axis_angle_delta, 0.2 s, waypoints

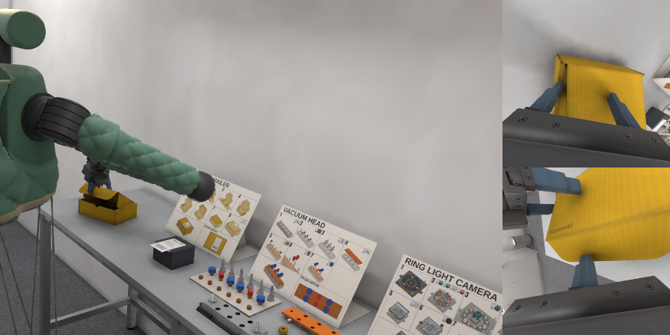R 562 95 993, 21 44 -87, -1 -89 -45, 0. L 688 143 951, -1 -38 -92, 0 -92 38, 84. Base. Camera -1048 -1396 1704, 88 40 -25, 43 -89 11

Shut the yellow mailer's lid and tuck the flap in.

right position: 1.3 -0.1 -1.7; rotation: 0.29 -0.94 -0.19 0.2
left position: 0.0 -0.1 -0.8; rotation: -0.88 -0.14 -0.46 0.8; gripper: 8.5
base: 0.0 0.0 0.0
